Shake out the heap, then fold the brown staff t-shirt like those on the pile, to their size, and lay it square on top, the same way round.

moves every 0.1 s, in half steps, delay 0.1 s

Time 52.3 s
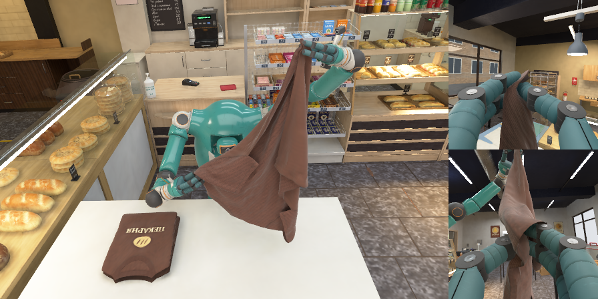C531 R471658471586449491490501400000t500493646i512505647m488503647e417719545 L552547468417466455453500588000t500502645i512490650m488487643e579617545

R470464497504512508500e468484503 L504520492502494496500e549558476
R454446492506518510500e450472506 L507538488506490494500e555566479
R448432494505522512500e442460505 L508530496504490494500
R446444492507522512500e440464507 L505544486506490492500
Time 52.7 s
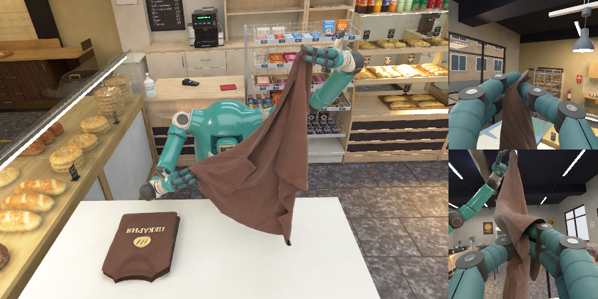C531 R464649470587455482481502402000t500493646i512505647m488503647e407713545 L553552466419469450448499585000t500502645i512490650m488487643e589629542

R446440492507522512500e440458505 L503542486506490492500
R446434492507522512500 L507536488506490492500
R448436494507522512500 L509540488506490492500
R448438494505522512500 L507540488506490492500
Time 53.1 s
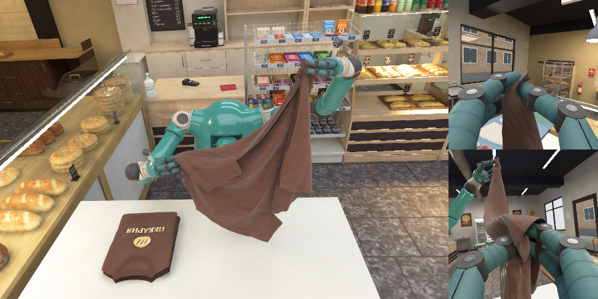C531 R452637468587465465464505407000t500493646i512505647m488503647e394703547 L554562463422477443441498581000t500502645i512490650m488487643e596636542

R448436494505522512500 L507538488504490492500
R448436492507522512500 L505538488504490492500t500474483
R448436492507522512500 L507540486506490492500
R448436494507522512500 L507540486506490492500
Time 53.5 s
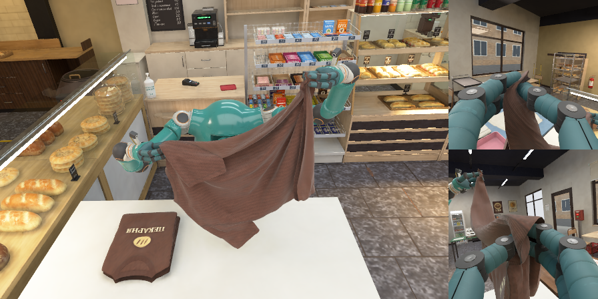C531 R441623466583476449449506414000t500493646i512505647m488503646e385688549 L555570460425484436435498576000t500501645i512490650m488487643e601640543

R448436494505522512500 L507538488506488494500
R450438494505522512500 L507538488506488492500
R450438492507522512500 L507538488506490492500
R448436492507522512500 L507540486506490492500
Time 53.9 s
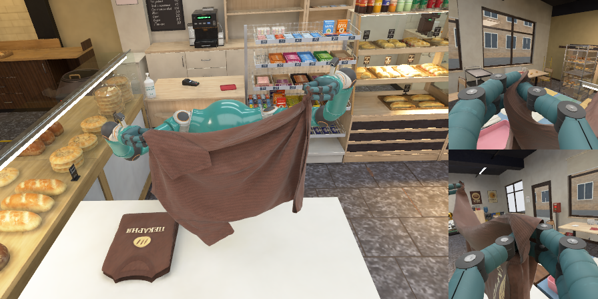C531 R430610464575486435435504424000t500493646i512505647m488503646e380672551 L557579457430490429429499570000t500501645i512490650m488487643e605644545

R450438492507522512500 L507538486506490492500
R450438494507522512500 L507538488506490492500
R450436494507522512500 L505538488506490492500
R458446494506520510500m500479488 L504534490504492494500
